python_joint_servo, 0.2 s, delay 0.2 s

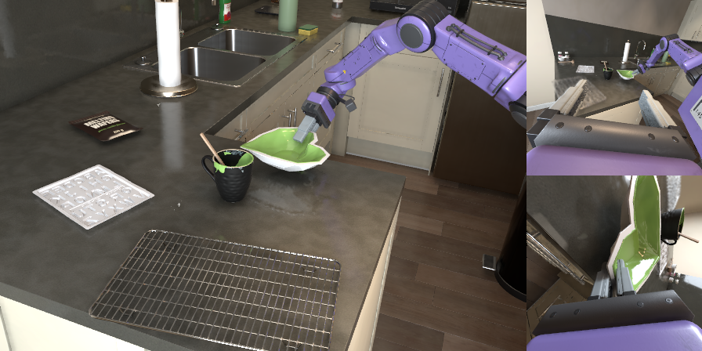R joints 134 51 -58 72 100 -93 -17, 367 -689 53, 68 33 -65, 59 28 76, 13. L joints 149 91 39 139 -6 -32 115, 393 104 310, 26 -96 -7, -96 -26 -6, 94. Torso joints 782. Camera 985 447 645, -36 -80 -48, -92 39 4
right.servo_j([2.336, 0.889, -1.018, 1.249, 1.739, -1.630, -0.289])
right.gripper.move(0.013)
left.servo_j([2.607, 1.583, 0.676, 2.424, -0.104, -0.564, 2.008])
left.gripper.move(0.094)
torso.move(0.782)

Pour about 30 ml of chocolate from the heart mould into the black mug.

right.servo_j([2.531, 0.680, -1.276, 1.531, 1.774, -1.712, -0.231])
right.gripper.move(0.011)
left.servo_j([2.606, 1.587, 0.675, 2.424, -0.106, -0.567, 2.009])
